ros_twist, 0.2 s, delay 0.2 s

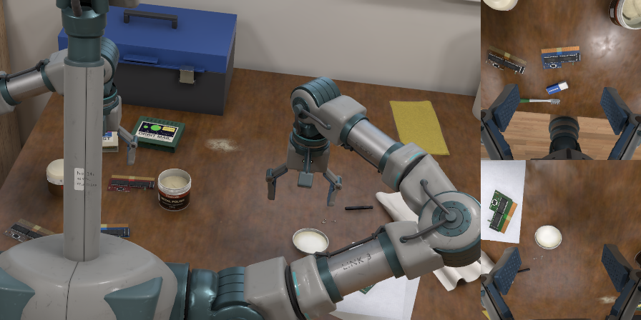R 381 -342 923, 0 0 -100, 6 100 0, 96. L 451 33 926, 0 0 -100, 0 -100 0, 96. Camera -733 -198 1878, 79 -2 -62, 3 -100 7

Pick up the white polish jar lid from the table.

right_twist: {linear: {x: 0.123, y: -0.080, z: -0.124}, angular: {x: 0.00, y: -0.02, z: -0.62}}
right_gripper: {position: 0.096}
left_twist: {linear: {x: 0.000, y: 0.000, z: 0.000}, angular: {x: 0.00, y: 0.00, z: 0.00}}
left_gripper: {position: 0.096}
